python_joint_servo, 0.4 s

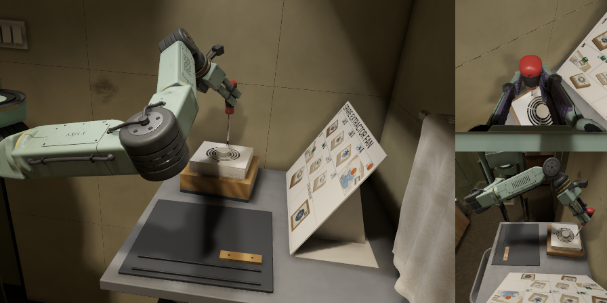R joints 37 100 -66 115 -110 70 53, 762 263 262, 66 46 -59, 54 -84 -4, 32. Torso joints 578. Base. Camera 496 -749 522, 24 89 -39, 97 -23 7
arm.servo_j([0.642, 1.746, -1.158, 2.010, -1.927, 1.223, 0.927])
arm.gripper.move(0.032)
torso.move(0.578)
base.move(0.000, 0.000, 0.000)

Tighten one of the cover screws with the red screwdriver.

arm.servo_j([0.544, 1.831, -1.152, 1.781, -1.637, 1.398, 0.760])
arm.gripper.move(0.020)
